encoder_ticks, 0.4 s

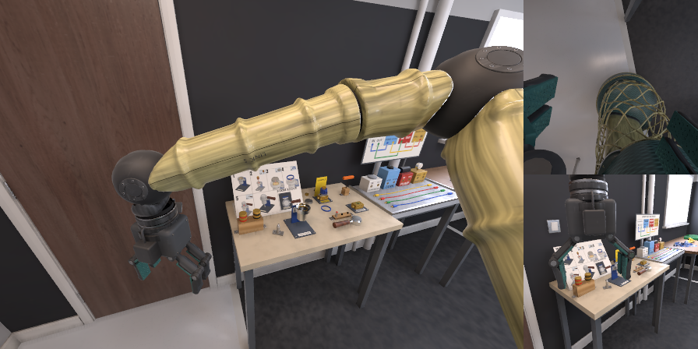R joints 129 1 88 115 125 73 -71, 355 261 1123, 0 0 -100, 0 -100 0, 112. Torso joints 601. Base. Camera 140 21 1482, 88 21 -42, 23 -97 0
3511,2054,3050,3362,3474,2882,1239,112,601,0,0,2048

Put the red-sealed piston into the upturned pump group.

3507,2054,3047,3357,3473,2883,1234,112,601,12,0,2062
